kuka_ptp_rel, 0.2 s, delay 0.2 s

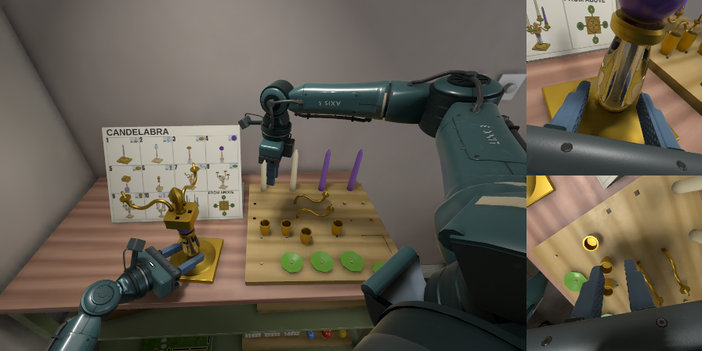R joints 104 62 -108 94 -83 82 -7, 479 -351 194, 2 2 -100, 61 -79 -1, 24. L joints 27 8 -43 74 83 -39 114, 502 -107 44, 28 -90 -33, -96 -29 0, 54. Torso joints 485. Base. Head -35 37. Camera 99 -50 567, 65 -46 -61, -58 -81 0

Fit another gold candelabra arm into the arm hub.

R: PTP_REL {A1 -3.71, A2 3.74, A3 -0.95, A4 -0.93, A5 -1.26, A6 -4.32, A7 -10.26}
L: GRIP(54.2)
